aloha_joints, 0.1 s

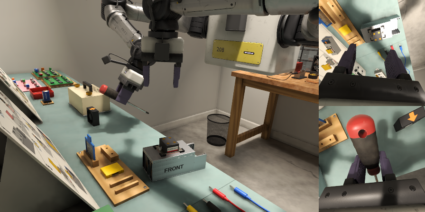R joints 103 35 -124 126 53 -73 116, 476 -161 128, 48 -13 -87, -26 -97 0, 31. L joints 99 28 -96 106 97 -86 -52, 486 75 239, 0 0 -100, -78 63 0, 60. Torso joints 368. Camera 826 508 368, -58 -74 -34, -80 60 3
[1.731, 0.495, -1.673, 1.842, 1.699, -1.505, -0.915, 0.64, 1.799, 0.606, -2.161, 2.193, 0.926, -1.272, 2.026, 0.33, 0.368]

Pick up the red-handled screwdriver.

[1.733, 0.477, -1.674, 1.840, 1.701, -1.502, -0.744, 0.64, 1.804, 0.595, -2.172, 2.229, 0.782, -1.270, 1.999, 0.26, 0.368]
